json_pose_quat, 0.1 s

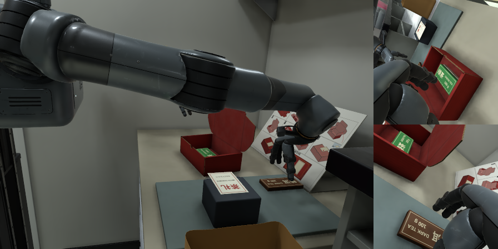R 710 -150 961, 5 1 -100, 24 97 2, 87, tips 17 -5 124, 28 99 125, 6 99 125, -17 99 121. L 535 335 1035, 41 -3 -91, 8 100 0, 96, tips 17 13 122, 29 -106 123, 6 -107 125, -18 -107 121. Base. Camera 209 -699 1275, 30 91 -27, 95 -30 5
{"right": {"position": [0.710, -0.150, 0.961], "rotation": [0.025, 0.120, 0.992, 0.008], "gripper": 0.087, "thumb": [0.017, -0.005, 0.124], "index": [0.028, 0.099, 0.125], "middle": [0.006, 0.099, 0.125], "ring": [-0.017, 0.099, 0.121]}, "left": {"position": [0.535, 0.335, 1.035], "rotation": [0.211, 0.040, 0.977, -0.006], "gripper": 0.096, "thumb": [0.017, 0.013, 0.122], "index": [0.029, -0.106, 0.123], "middle": [0.006, -0.107, 0.125], "ring": [-0.018, -0.107, 0.121]}, "base": [0.000, 0.000, 0.000]}

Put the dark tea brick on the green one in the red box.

{"right": {"position": [0.715, -0.123, 0.953], "rotation": [0.073, 0.061, 0.995, 0.003], "gripper": 0.088}, "left": {"position": [0.535, 0.335, 1.036], "rotation": [0.212, 0.040, 0.977, -0.007], "thumb": [0.017, 0.012, 0.122], "index": [0.029, -0.105, 0.124]}}
